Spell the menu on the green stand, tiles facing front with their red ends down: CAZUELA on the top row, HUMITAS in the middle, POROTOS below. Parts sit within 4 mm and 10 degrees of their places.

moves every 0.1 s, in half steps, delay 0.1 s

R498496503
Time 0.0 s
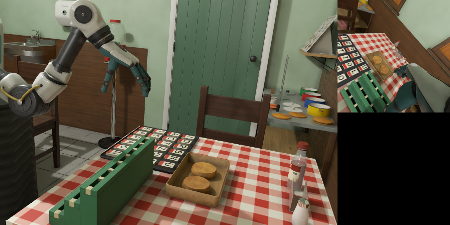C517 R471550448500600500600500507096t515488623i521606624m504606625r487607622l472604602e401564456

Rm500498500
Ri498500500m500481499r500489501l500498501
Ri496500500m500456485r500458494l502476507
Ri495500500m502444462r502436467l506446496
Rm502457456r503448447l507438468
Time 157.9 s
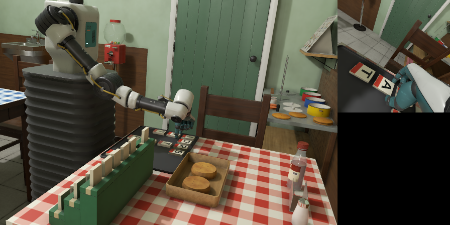C517 R518622558489599506533498595021t516521625i515569626m506543574r490540566l479539560e442567536

Rt500504499i501495499l500500499
Rt500511498i501490497m500500497r500501498l500500498
Rt500517496i502484495r500500497l501500497
Rt501519496m500500497r500500497
R499492502t500520496i502484496m500500497r500500497l501501497
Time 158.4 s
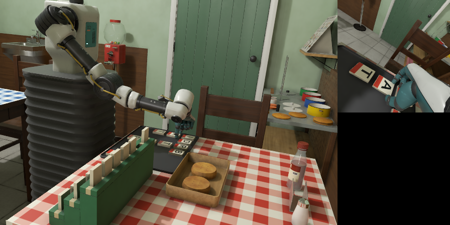C517 R518622558489599506533498595019t516521624i515567625m507544572r490540563l479539557e442567536

R497476500t501518496m500500497r500500497
R494464488499500494500t501518496m500500497r500500497l501500498
R488458470498500486500i503483495m500500497r500500497l500500498
R479460448498498476500
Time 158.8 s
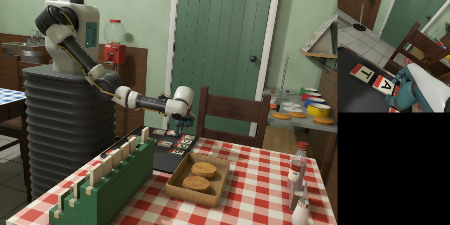C517 R517617556493600506533497595018t515522624i515568626m507544568r490540560l479539555e439569536

R470460431497496468500m500500497r500501497l500500498
R463462418497494462500
R456462413496496459500m500500497l500501498
R453462413495496458500
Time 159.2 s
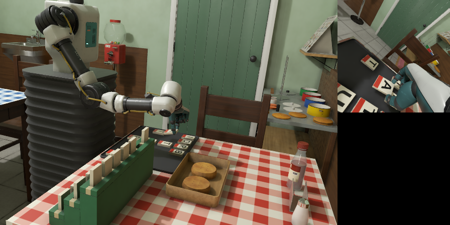C517 R512610541517598504529491595018t515522624i515568625m507544565r491541557l479540552e426578528

R453462418495496458500m500501498r499501499
R451464419493496459500
R451464419492496458500m500501499r499501499l500501499
R450462418492496458500
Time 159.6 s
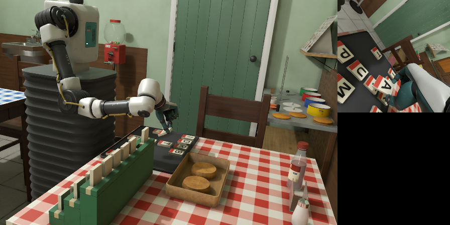C517 R504603524544590501523488597019t515522624i515568625m507545563r490542556l478541551e408582515

R449460420490498457500
R447458421490498457500
R446456423489500459500
R447454421489500459500
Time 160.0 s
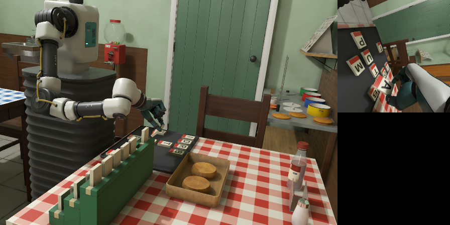C517 R495594509567574497518488598019t515522624i515568625m507545563r490542556l478542551e389578501

R449454422488500457500
R450452421485500458500
R450452421483502459500
R455452422485504461500
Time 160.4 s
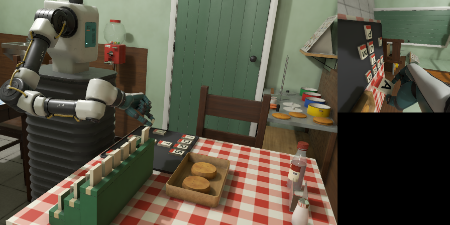C517 R485585493584553492514492599019t515522624i515568625m507545563r490542556l478542551e369567489

R459458422485506463500
R465464425483506467500
R471474427483508469500
R475482428484510472500
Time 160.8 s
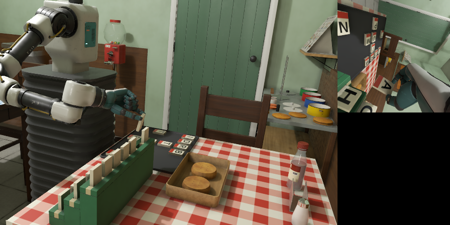C517 R478577479594532486516498599019t515522624i515568625m507545563r490542556l478542551e356553482

R476488426484512475500
R481490427483512479500
R488492430484512482500t503518496r500501500
R497492439487514487500
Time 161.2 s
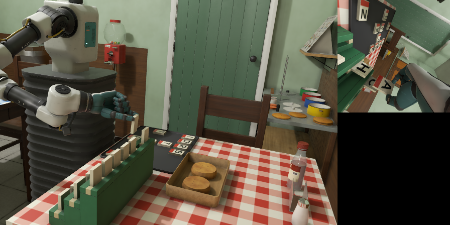C517 R474575464596517477523505597019t515522624i515568625m507545563r490542556l478542551e352545479

R507492452489512494500
R514494465493510502500
R520498480498506509500
R521504489505502516500
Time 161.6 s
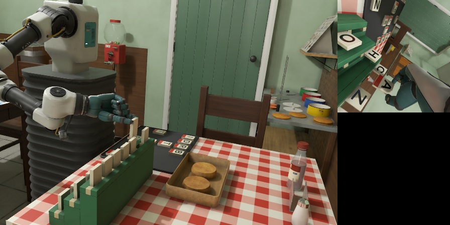C517 R476574456594515470529509595019t517522625i515567625m507545563r490543556l478542551e355547479

R523512493508502522500
R522514494509502525500
R518512496507500523500
R511506499505500516500t500518495
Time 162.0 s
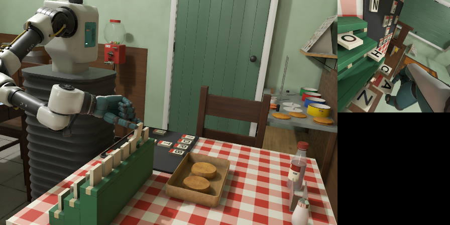C517 R481577455591530470529509595019t517522625i515567625m507545563r490543556l478542551e362553479

hold
hold
hold
hold
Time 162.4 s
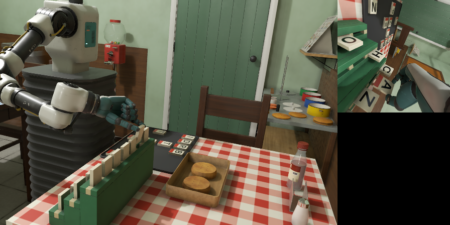C517 R481578455590533470528508596019t516522624i515568625m507545563r490543556l478542551e363553479

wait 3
R503506502502498501500
R508514503
R514514505
R515508507
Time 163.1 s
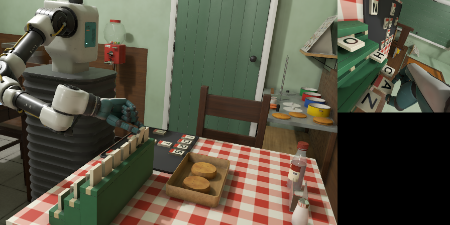C517 R482580455590534472527508596019t516522624i515568625m507545563r490543556l478542551e366556481

R506504505502500491500
R493504502505502481500
R476506504502502471500
R468504508495502468500
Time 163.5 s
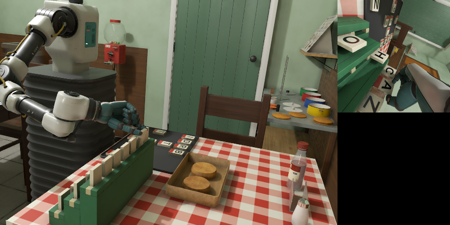C517 R482582455593525472529503596019t515522624i515567625m507545563r490543556l478542551e364560484

R471504508493500477500
R482506507495500486500t503515497i502486496
R496510502498500493500t503516497i502485496
R503516500
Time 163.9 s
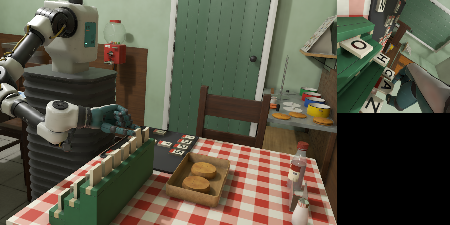C517 R478583456595513471529503596019t516522624i515568625m507545563r490543556l478542551e360561486

R504512501
hold
hold
hold
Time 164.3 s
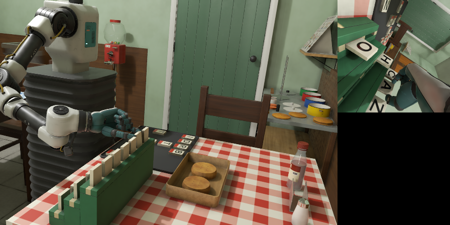C517 R479585456595512471529503596019t516522624i515567625m507545563r490543556l478542551e361563487

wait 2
Rt501508498i501492498
R498494503t500499500i500499500
R492490504t500498500i500502500
R485484506t500496500i500504500
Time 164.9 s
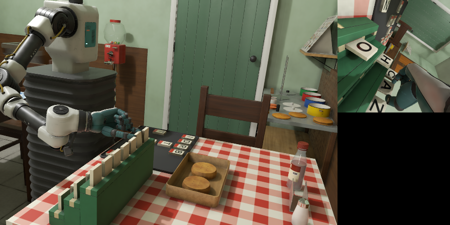C517 R478585456595513471529503596021t516520624i515568626m507545563r490543556l478542551e361562487

R477476510t499493500i500510500m500499503r500499502l500499501
R473472512t499495500m500499507r500499504l501497503
R477476517500500503500i500506500m500498507l501498505
R485482526504498508500m500499507r500499506
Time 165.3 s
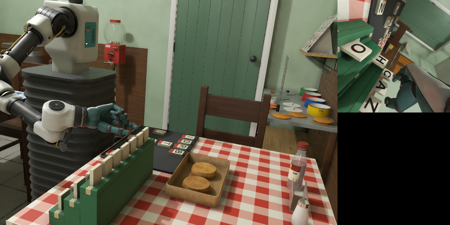C517 R474581457595513471529503596031t515515624i515578626m507544567r490542559l478540553e354553483

R496492538506496515500t500501500m500500505l500500502
R505500549510492520500r500499505l500501503
R511508557513492525500m500501502r500499503
R515512562515492529500r500500502l500500503
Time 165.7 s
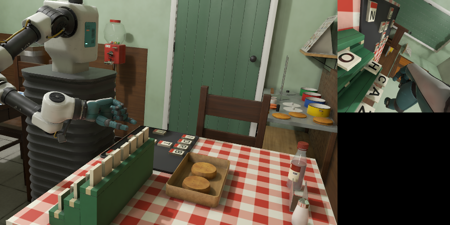C517 R473581465594524475526501597030t515515624i515578626m507543573r490541564l478540557e352549481

R517516563514492531500r500500501
R518518565514492531500
R518520568514494534500l501500501
R520524569516496535500
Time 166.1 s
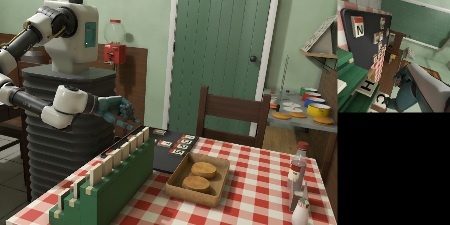C517 R476585477588544482521497598030t515516624i515578626m507544574r490540566l478539559e357555483

R520528572516496538500
R522532573517498541500
R523532571514498544500
R526530571512500543500
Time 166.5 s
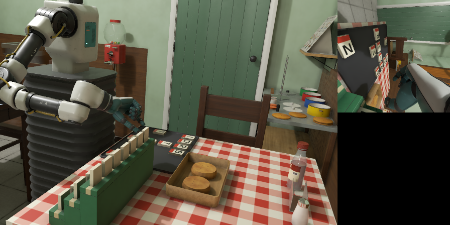C517 R480592491574566489521492597031t515516624i515578626m507544574r490540566l479539560e368566488

R524528570511500541500
R526528571512502543500
R526526571512502543500
R526526574511502541500
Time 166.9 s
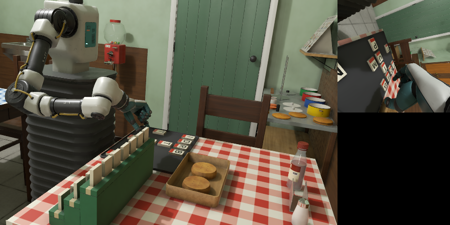C517 R484599504553585495524491597031t515516624i515578626m507544574r490540566l479539560e384576498

R525524572508502542500
R525524572508502542500
R525522572510502543500
R522524573508502542500
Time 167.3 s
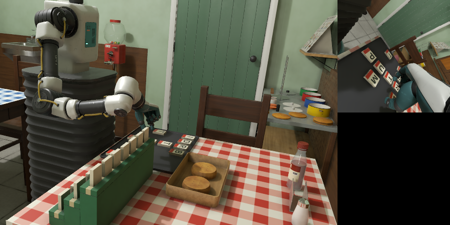C517 R488605518528596500527493596031t515516624i515578626m507544574r490540566l479539560e401581510

R522524570508504539500
R520524566505504536500
R515526555504502531500
R512530543503502522500
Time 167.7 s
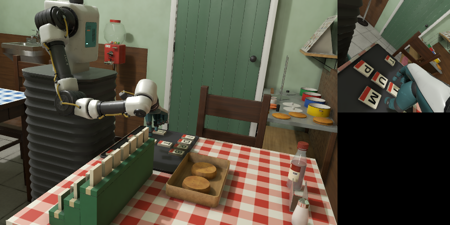C517 R491610531502600504531496595031t515516624i515578626m507544574r490540566l479539560e414582521

R506536525502502514500
R502538514
R499526504
hold
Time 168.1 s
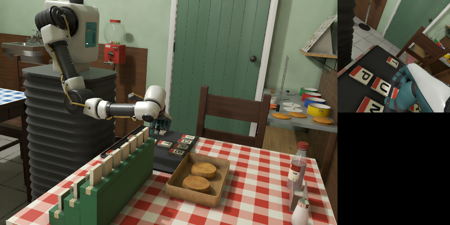C517 R492618536493600505532498595031t515516624i515578626m507544574r490540566l479539560e416582524

R499498502
hold
hold
R500510503500498500500t500505500i500495500
R499522504
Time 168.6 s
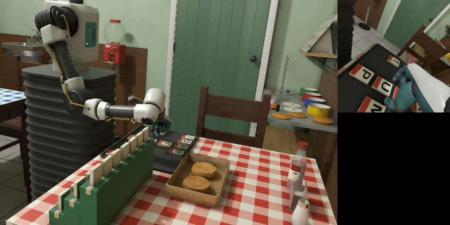C517 R492618536493600505532498595030t515516624i515578626m507544574r490540566l479539560e416582524

R499520504i500495500
Rt500504500i500494500
Rt500504500i500494500
Ri500494500
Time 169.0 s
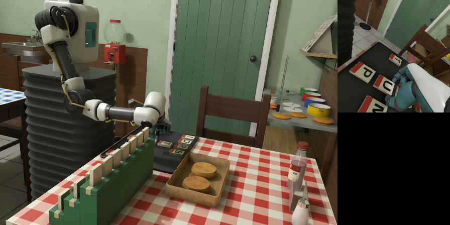C517 R492622536493600505531498595022t516520625i515571626m507544574r490540566l479539560e416582525

Rt500505500i500494500
Rt500506499i501494499r500500499l500500499
Rt500513497i501488496m500500497r500500497l500500497
Rt501519495i503483494
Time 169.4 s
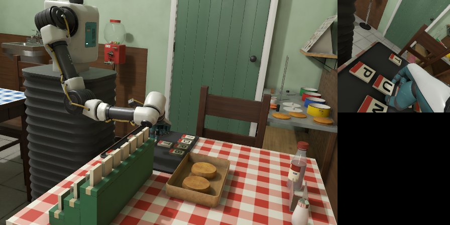C517 R492622536493600504531498595020t516521625i515568626m507544573r490540565l479539559e416582525

Ri502484495m500500497r500500497
R499490502t501519495i502483495m500500497r500500497l501501498
R497474500501500498500t501519496m500500497l501501498
R495462491501498493500m500500497r500500497l501501498
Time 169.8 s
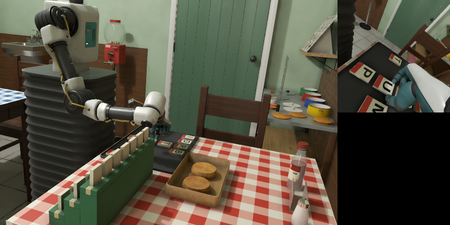C517 R492620536493600505531497595019t515522624i515567625m507544569r490540562l479540555e416582524

R490460477499498484500t501518496m500500497r500500497l500500498
R479464461498498476500
R472464448499498466500m500500497r500501497l500500498
R467466439498498460500
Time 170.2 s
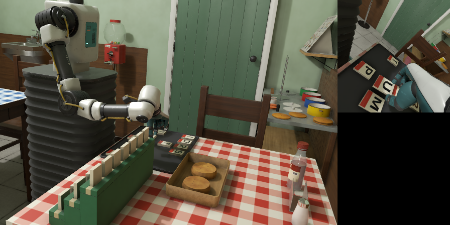C517 R489613529508600504529493595019t515522624i515567625m507544566r490540559l479540553e408583518

R466468436498498458500m500500497l500501498
R465472437498496458500
R465474437496496456500m500501498r500501499
R463476436496498456500
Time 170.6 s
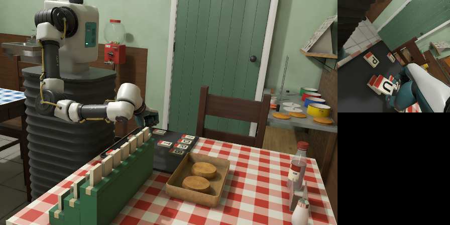C517 R484608516536593503524487596019t515522624i515567625m507544563r490541557l478541551e391581506

R464476439495500458500
R462476438495500458500r499501499
R462476438493500457500
R462476438492500455500
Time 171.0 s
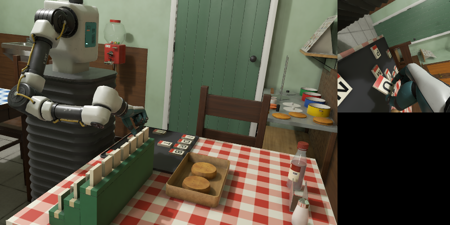C517 R478603504560580501520484597019t515522624i515567625m507545562r490542556l478541551e373574496

R464474439492500455500
R464472439490502457500
R465472440489504459500
R467472441488504460500
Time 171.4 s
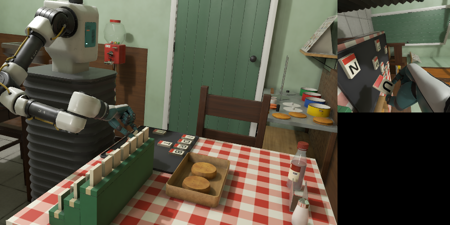C517 R471597492580560497516484597019t515522624i515567625m507545562r490542556l478541551e358563489

R470472444489504461500
R473472444489506461500
R475474445488508463500
R479474443485512463500
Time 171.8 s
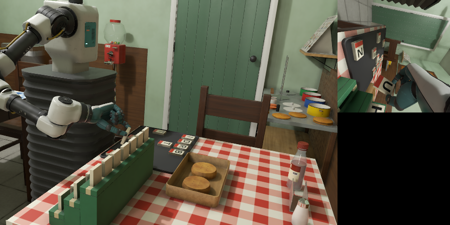C517 R466591481592538491515486598019t515522624i515567625m507545562r490542556l478541551e349553485

R484476439483514464500
R487478439483516467500
R491480443485516471500
R499484449487516477500
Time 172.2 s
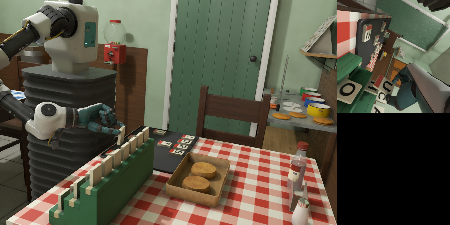C517 R464586468597516479522492597019t515522624i515567625m507545562r490542556l478541551e346549484

R508490453488516486500
R514494463494512495500
R520500475498506506500
R522506484503502515500
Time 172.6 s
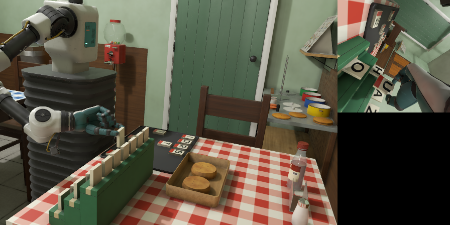C517 R466585460595510472529496596019t515522624i515567625m507545562r490542556l478541551e348552485

R525512491507502523500
R522512494509502527500
R520510498509500525500
R512506497505500516500
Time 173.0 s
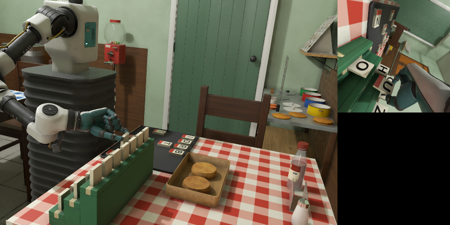C517 R470589459592526472530496595019t515522624i515567625m507545562r490542556l478541551e353554484

hold
R502498501500500503500
hold
hold
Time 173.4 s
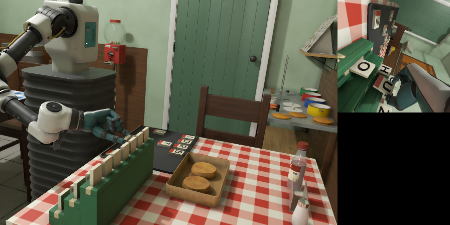C517 R471589458591530472531496595019t515522624i515567625m507545562r490542556l478541551e354555484

R503508502
R506516499499500502500
R509516495
R510508490
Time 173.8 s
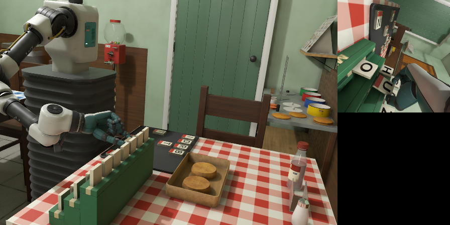C517 R471592458591530472531496595019t515522624i515567625m507545562r490542556l478541551e356558486

R505506496491500495500t500519495
R495506506484498488500
R481506515482498478500
R471506518485500473500
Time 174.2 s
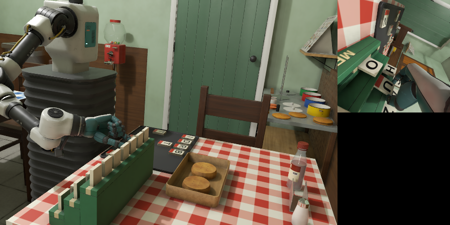C517 R471593458593521471530501595019t515522624i515567625m507545562r490542556l478541551e355561488

R473504515492502478500
R483504509494500488500
R496510505498500496500
R504516501
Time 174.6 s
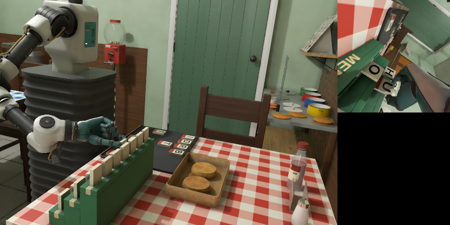C517 R467594460595510470530503595019t514522624i515567625m507545562r490542556l478541551e352562491

hold
R503502502
R500498503
hold
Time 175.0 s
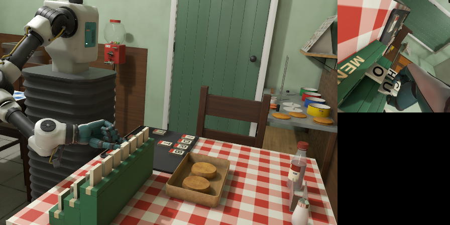C517 R468596459595510469530502595019t514522624i515567625m507545562r490542556l478541551e354564492

Rt503518496
hold
hold
Rt502511498i502490498
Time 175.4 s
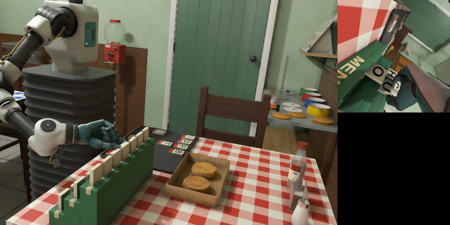C517 R468596459595510469530502595019t514522624i515567625m507545562r490542556l478541551e354564492

R498496503t500502500i500498500
R492490504t499498500i500502500
R485486506t500496500i500504500
R477478510t500493500i500509500m500499502r500499501l500499501
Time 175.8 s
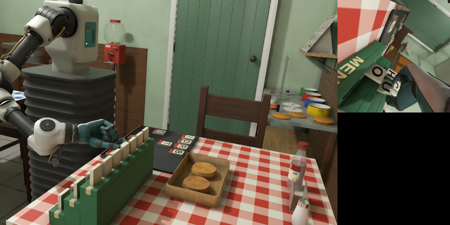C517 R467595460595510470530502595022t514520624i515570625m507545562r490542556l478541551e352562491

R473472512i500509500m500499506r501497503l500499504
R477474517500498503500t500497500i500506500m500498507r500498506l500499503
R485482526502496507500m499499507l501499506
R498492542507494513500m499500506r500500503l501499504
